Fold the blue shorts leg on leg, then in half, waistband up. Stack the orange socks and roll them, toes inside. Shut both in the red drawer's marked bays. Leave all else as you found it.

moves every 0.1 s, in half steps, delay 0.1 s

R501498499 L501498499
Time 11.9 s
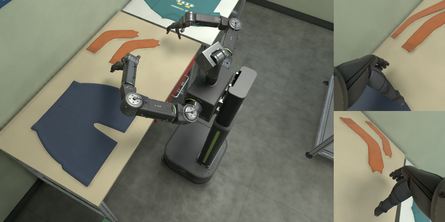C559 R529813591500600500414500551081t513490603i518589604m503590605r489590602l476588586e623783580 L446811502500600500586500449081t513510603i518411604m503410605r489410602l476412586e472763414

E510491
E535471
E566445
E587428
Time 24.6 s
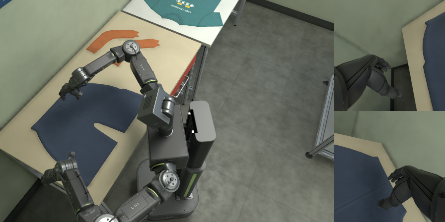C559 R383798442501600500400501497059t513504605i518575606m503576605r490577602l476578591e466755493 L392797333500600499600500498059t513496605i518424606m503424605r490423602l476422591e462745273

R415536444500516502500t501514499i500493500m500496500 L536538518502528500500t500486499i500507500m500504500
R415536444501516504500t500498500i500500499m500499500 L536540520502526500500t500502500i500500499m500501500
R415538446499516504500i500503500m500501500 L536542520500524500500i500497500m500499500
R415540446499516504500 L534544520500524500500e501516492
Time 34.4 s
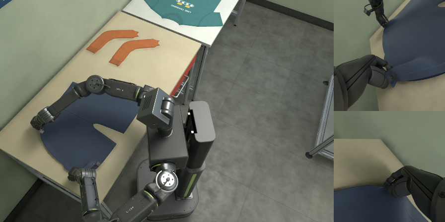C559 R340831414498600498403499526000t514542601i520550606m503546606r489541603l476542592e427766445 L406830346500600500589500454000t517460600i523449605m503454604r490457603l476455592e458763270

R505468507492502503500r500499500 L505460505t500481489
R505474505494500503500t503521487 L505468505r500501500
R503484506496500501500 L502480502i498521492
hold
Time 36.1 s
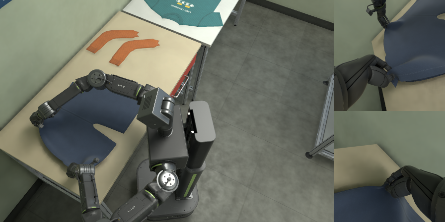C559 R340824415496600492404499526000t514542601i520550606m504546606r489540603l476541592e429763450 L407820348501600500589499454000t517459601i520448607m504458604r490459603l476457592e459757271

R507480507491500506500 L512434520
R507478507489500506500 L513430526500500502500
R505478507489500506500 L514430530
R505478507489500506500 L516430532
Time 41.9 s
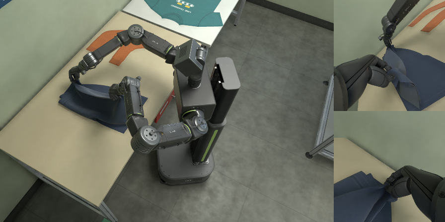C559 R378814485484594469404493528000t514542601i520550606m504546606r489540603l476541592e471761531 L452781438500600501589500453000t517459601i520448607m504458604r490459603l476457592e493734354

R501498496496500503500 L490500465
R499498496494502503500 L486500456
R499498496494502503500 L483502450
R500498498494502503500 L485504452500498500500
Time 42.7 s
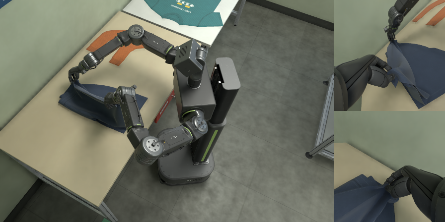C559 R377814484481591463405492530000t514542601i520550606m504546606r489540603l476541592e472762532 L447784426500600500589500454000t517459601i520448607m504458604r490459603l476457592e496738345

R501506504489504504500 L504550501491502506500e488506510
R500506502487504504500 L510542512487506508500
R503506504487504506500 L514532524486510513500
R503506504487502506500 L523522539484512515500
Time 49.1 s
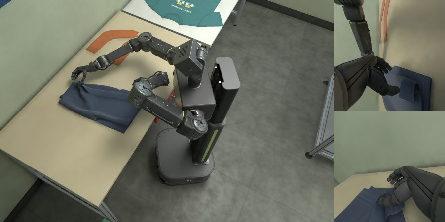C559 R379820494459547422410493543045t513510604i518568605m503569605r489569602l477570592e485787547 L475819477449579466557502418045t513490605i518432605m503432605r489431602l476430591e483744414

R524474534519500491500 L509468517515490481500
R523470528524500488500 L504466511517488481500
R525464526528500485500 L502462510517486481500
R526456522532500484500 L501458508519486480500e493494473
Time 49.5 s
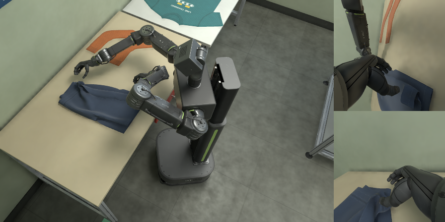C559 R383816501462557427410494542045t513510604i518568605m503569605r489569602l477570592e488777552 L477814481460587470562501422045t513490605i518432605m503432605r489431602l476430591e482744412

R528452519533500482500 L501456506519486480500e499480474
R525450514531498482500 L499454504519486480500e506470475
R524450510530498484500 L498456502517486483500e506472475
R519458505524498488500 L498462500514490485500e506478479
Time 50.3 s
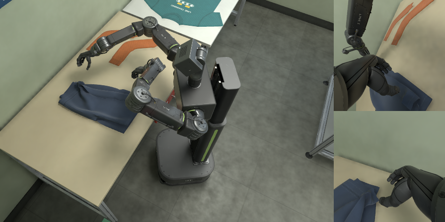C559 R389804506473581448409496541045t513510604i518568605m503569605r489569602l477570592e490764554 L477801483482597482573501432045t513490605i518432605m503432605r489431602l476430591e483738404

R502498498
hold
L501498496
L498498490502500500500
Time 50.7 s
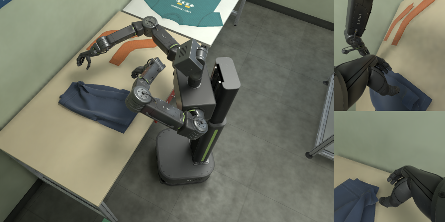C559 R389804506474582449409496541045t513510604i518568605m503569605r489569602l477570592e490764553 L477801483482597482573501432045t513490605i518432605m503432605r489431602l476430591e483737404

L490496479504498497500
L478496459507494495500
L467494439509492492500
L455494419512490490500
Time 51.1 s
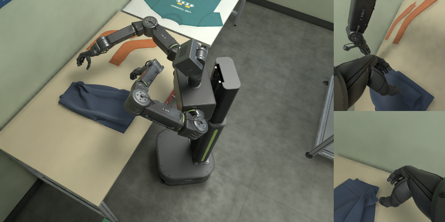C559 R389804506474582449409496541045t513510604i518568605m503569605r489569602l477570592e490764553 L475801481483597484574502433045t513490605i518432605m503432605r489431602l476430591e482738400

L448494406514488487500
L445496400516488485500e498522374
L445498398516488485500e508524377
L445498398516488485500
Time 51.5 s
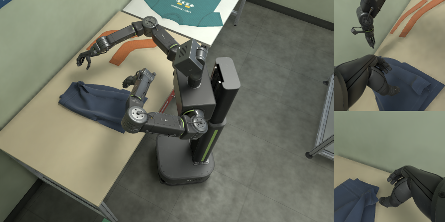C559 R389804506474582449409496541045t513510604i518568605m503569605r489569602l477570592e490764553 L466800464493599493579501438045t513490605i518432605m503432605r489431602l476430591e480741380

L445498398514486487500
L445500400509488492500
L447504400504488497500
L449510399500490500500
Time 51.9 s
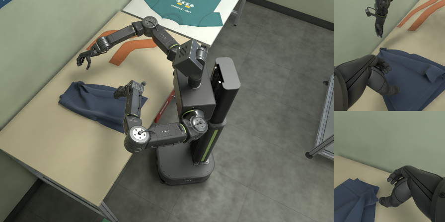C559 R389804506474582449409496541045t513510604i518568605m503569605r489569602l477570592e490764553 L456800446500600500583500444045t513490605i518432605m503432605r489431602l476430591e483746360

L452514401500490500500e534520429
L452520401500490500500
L452524401500490500500
L455524407498490500500
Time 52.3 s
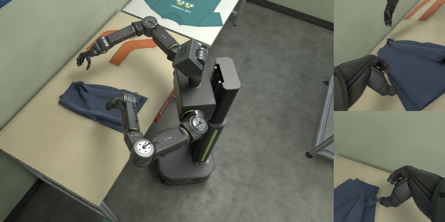C559 R389804506474582449409496541045t513510604i518568605m503569605r489569602l477570592e490764553 L447803429500600501586500449045t513490605i518432605m503432605r489431602l476430591e489750346

L461522418498492500500
L473518438498494500500
L482512458
L492506479
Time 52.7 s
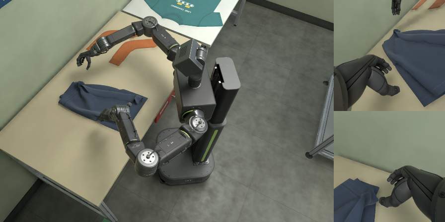C559 R389804506474582449409496541045t513510604i518568605m503569605r489569602l477570592e490764553 L440807416500600500588500453045t513490605i518432605m503432605r489431602l476430591e495755338

L498502490500498500500
hold
hold
hold
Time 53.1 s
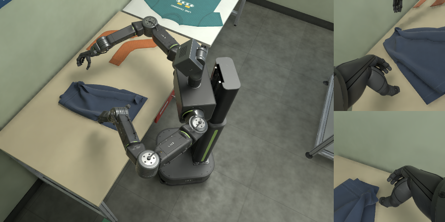C559 R389804506474582449409496541045t513510604i518568605m503569605r489569602l477570592e490764553 L439808414500600500589500454045t513490605i518432605m503432605r489431602l476430591e496756337

hold
hold
L502498502
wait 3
L503500508t500503500i500497500m500497500r500497500l500497500
L507502517500498502500t500508500i500491500m500492500r500491500l501494500
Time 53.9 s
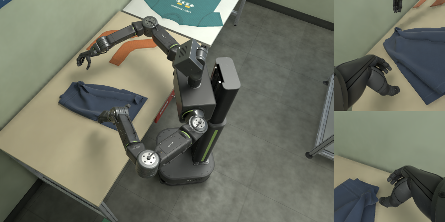C559 R389804506474582449409496541045t513510604i518568605m503569605r489569602l477570592e490764553 L439808414500600500589500454045t513490605i518432605m503432605r489431602l476430591e495756337

L514506534t500514500i500486500m500487500r500487500l501490498e482494524
L519512549500496500500t500517499i500484500m500483500r500485500l500489496e473492533
L523516563500494500500t500514498i500488499m500486500r500487500l499489495
L527520570500494500500l499492496
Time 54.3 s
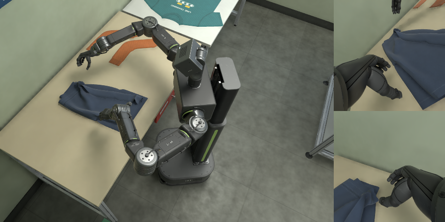C559 R389804506474582449409496541045t513510604i518568605m503569605r489569602l477570592e490764553 L441809420500600500589500455072t513503605i518417605m503419605r489418602l477420590e493755340

L527524572500494500500t500503499i500498499
L527528570500494500500
L525530569502492502500i500497499
L525532569502492502500
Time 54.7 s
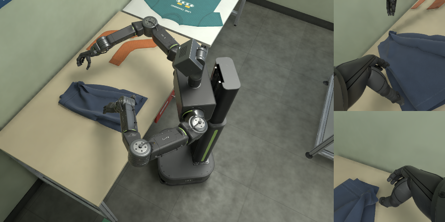C559 R389804506474582449409496541045t513510604i518568605m503569605r489569602l477570592e490764553 L445813432500600500591500459081t513511603i518414605m503410605r489410602l476412586e486755350

L524534567500492502500e465514565
L524536565500494500500e468514569
L523538563500492500500
L523542561502492500500
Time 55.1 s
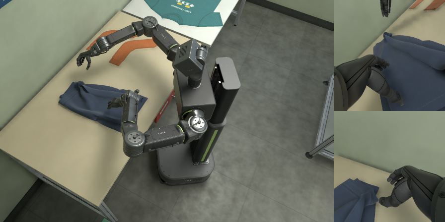C559 R389804506474582449409496541045t513510604i518568605m503569605r489569602l477570592e490764553 L449819444500600500593500463081t513511603i518412605m503410605r489410602l476412586e479758361

L520544557502490502500
L519542549500492502500
L515534538500494502500
L511522525500496500500
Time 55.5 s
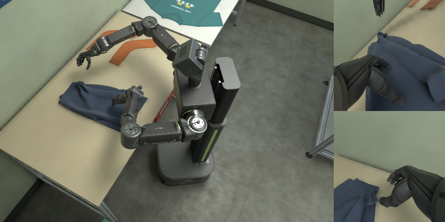C559 R389804506474582449409496541045t513510604i518568605m503569605r489569602l477570592e490764553 L452827454500600500595500468081t513511603i518412605m503410605r489410602l476412586e475763373

L506512513
hold
hold
hold
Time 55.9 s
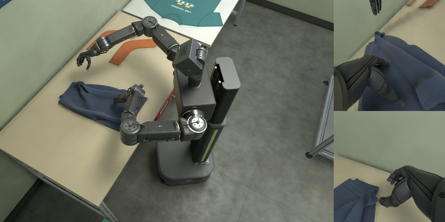C559 R389804506474582449409496541045t513510604i518568605m503569605r489569602l477570592e490764553 L453830458500600500595500470081t513511603i518412605m503410605r489410602l476412586e474766377

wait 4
L504500499
L507500503
L510504510
L513506516e497500519
L516506520e497496529
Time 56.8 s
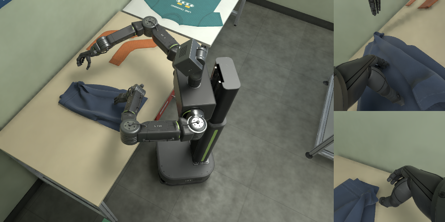C559 R389804506474582449409496541045t513510604i518568605m503569605r489569602l477570592e490764553 L454830459500600500595500470081t513511603i518412605m503410605r489410602l476412586e474766378

L518504523e498492533
L521502525e498494533
L519500525e499494527
Re500494498 L519498525502502500500
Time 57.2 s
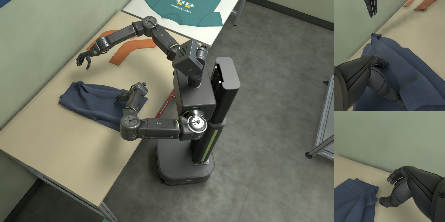C559 R389804506474582449409496541045t513510604i518568605m503569605r489569602l477570592e490764553 L456831463500600500595500470081t513511603i518412605m503410605r489410602l476412586e473765383

L519498525
L519498527500502500500e498510523
L519500527e498520523
L519500527500502500500e498524523
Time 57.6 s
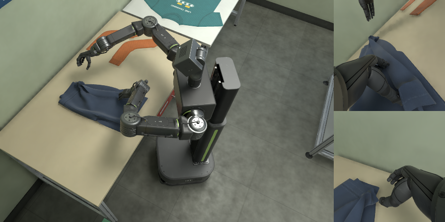C559 R389804506474582449409496541045t513510604i518568605m503569605r489569602l477570592e490764553 L460831468500600500595500469081t513511603i518412605m503410605r489410602l476412586e473765388

L519498527e498530523
Re498498498 L519498525500502502500e497528519
L516500521500502502500e499528518
L513500518
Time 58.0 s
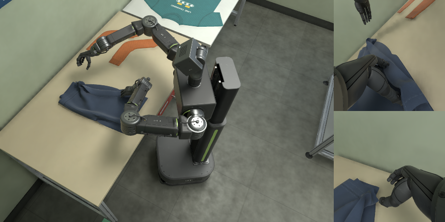C559 R389804506474582449409496541045t513510604i518568605m503569605r489569602l477570592e490763553 L462831473500600500595500468081t513511603i518412605m503410605r489410602l476412586e473769392

L510498510500502500500
L507498505
hold
hold
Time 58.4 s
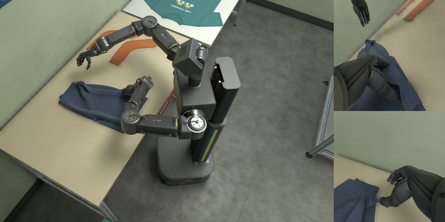C559 R389804506474582449409496541045t513510604i518568605m503569605r489569602l477570592e490763553 L464831475500600500594500467081t513511603i518412605m503410605r489410602l476412586e473771394

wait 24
L504500501
L505500503
L508500509
L511498514500502500500
L516498520
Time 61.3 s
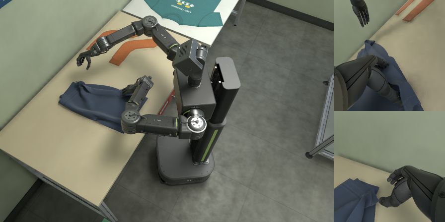C559 R389804506474582449409496541045t513510604i518568605m503569605r489569602l477570592e490763553 L464831476500600500594500467081t513511603i518412605m503410605r489410602l476412586e473772395

L518500523
L521500525502502500500
L521500525
L521500525500504500500
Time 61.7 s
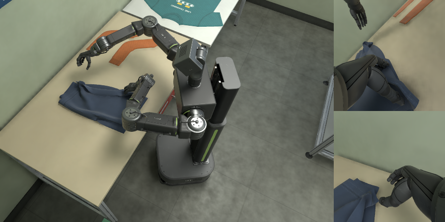C559 R389804506474582449409496541045t513510604i518568605m503569605r489569602l477570592e490763553 L467832480500600500594500466081t513511603i518412605m503410605r489410602l476412586e474772399

L521500525
L523500524
L523500524502502500500
L523500524502504500500
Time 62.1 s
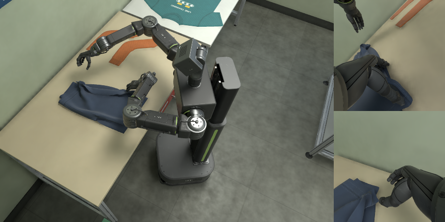C559 R389804506474582449409496541045t513510604i518568605m503569605r489569602l477570592e490763553 L470832485500600500594500465081t513511603i518412605m503410605r489410602l476412586e474773403

L520498523e505494528
L522498522
L522500522500502502500
L525500524500504500500
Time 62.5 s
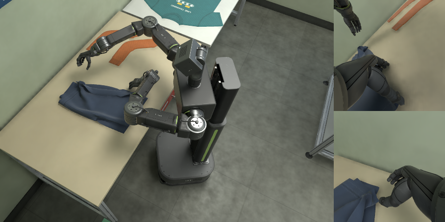C559 R389804506474582449409496541045t513510604i518568605m503569605r489569602l477570592e490764553 L474832489500600500593500463081t513511603i518412605m503410605r489410602l476412586e475773408

L524500522e507496527
L522500520500504500500e507494525
L519500517e508494521
L514498512
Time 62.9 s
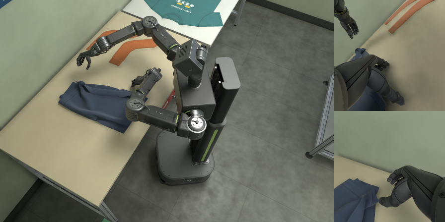C559 R389804506474582449409496541045t513510604i518568605m503569605r489569602l477570592e490764553 L478832493500600500592500461081t513511603i518412605m503410605r489410602l476412586e477772413

L509498506
L507498503
hold
hold
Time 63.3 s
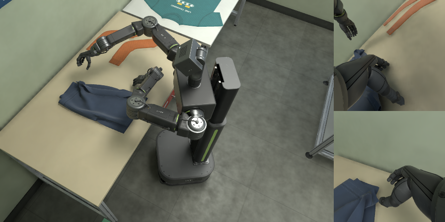C559 R389804506474582449409496541045t513510604i518568605m503569605r489569602l477570592e490764553 L479832495500600500592500461081t513511603i518412605m503410605r489410602l476412586e477772415

hold
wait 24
L502488498
L499476494e500482498
L496454489e498460490
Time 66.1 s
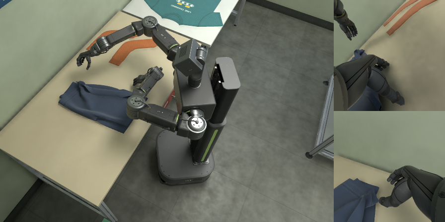C559 R389804506474582449409496541045t513510604i518568605m503569605r489569602l477570592e490764553 L479831495500600500592500461081t513511603i518412605m503410605r489410602l476412586e477772415

L493438483e496448480
L486430470500502500500e494448465
L478434457e493440448
L468442437500504500500e494434430
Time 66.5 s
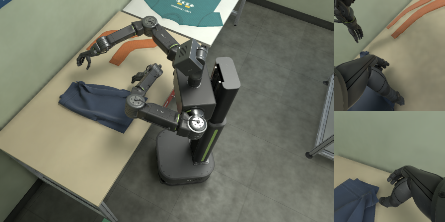C559 R389804506474582449409496541045t513510604i518568605m503569605r489569602l477570592e490764553 L478821492500600500592500460081t513511603i518412605m503410605r489410602l476412586e477764412

L461448420500504500500e495440414
L454456405500504500500
L451466395500506500500e501462384
L450476391e510460384
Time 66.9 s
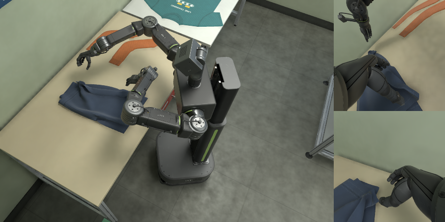C559 R389804506474582449409496541045t513510604i518568605m503569605r489569602l477570592e490764553 L470813478500600501591501458081t513511603i518412605m503410605r489410602l476412586e476754397

L450484391498504500500e516468385
L453492395e517488391
L455496396e520502395
L455498398500502500500e524508398
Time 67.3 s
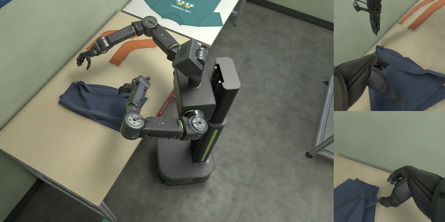C559 R389804506474582449409496541045t513510604i518568605m503569605r489569602l477570592e490764553 L461810459499600501590501455081t513511603i518412605m503410605r489410602l476412586e478749377

L457500398e529514399
L457500398e533524401
L460500400
L463500407
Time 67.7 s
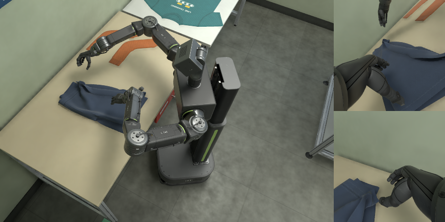C559 R389804506474582449409496541045t513510604i518568605m503569605r489569602l477570592e490764553 L453810442500600501589501455081t513511603i518412605m503410605r489410602l476412586e482751358

L467498419498502500500
L477500441
L485500460
L494500479
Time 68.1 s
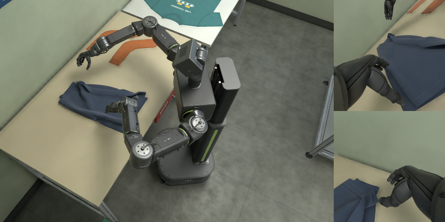C559 R389804506474582449409496541045t513510604i518568605m503569605r489569602l477570592e490764553 L447810429500600500589501454081t513511603i518412605m503410605r489410602l476412586e489754346

L498498490
hold
hold
hold
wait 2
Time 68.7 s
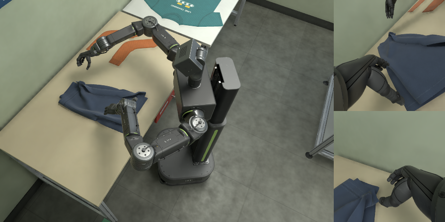C559 R389804506474582449409496541045t513510604i518568605m503569605r489569602l477570592e490764553 L447810427500600500589500454081t513511603i518412605m503410605r489410602l476412586e490754344

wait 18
R507498505502500500500 L504502509502502502500
R512496512504498497500 L507506525505504505500
R525494526509498494500 L511512551508508511500
R535492538513498494500 L513516573511514514500e469516542
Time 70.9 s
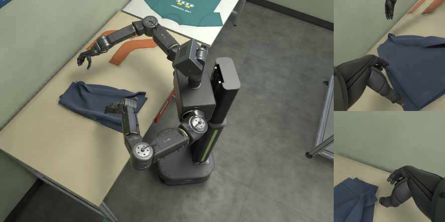C559 R390804508475583450409496540045t513510604i518568605m503569605r489569602l477570592e491764554 L447811430498600502588503453081t513511603i518412605m503410605r489410602l476412586e489755345

R546492551517496491500 L516520591511518518500
R553492558518496489500 L517524596514520522500
R557494559520496488500 L519524596516520523500
R561496558522494488500 L520524588518522523500
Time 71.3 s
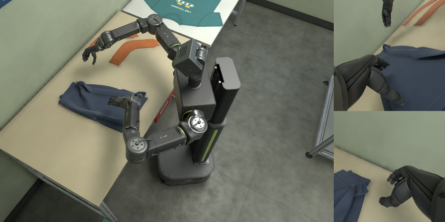C559 R398803517480588458408498539045t513510604i518568605m503569605r489569602l477570592e497764558 L449815446488599509582515444081t513511603i518412605m503410605r489410602l476412586e483759353

R564496560522492488500 L520524580518522523500
R564496562520490488500 L519526570516520521500e480554538
R568500563519484491500 L516524564515518518500
R571504565517480493500 L515524558515516514500
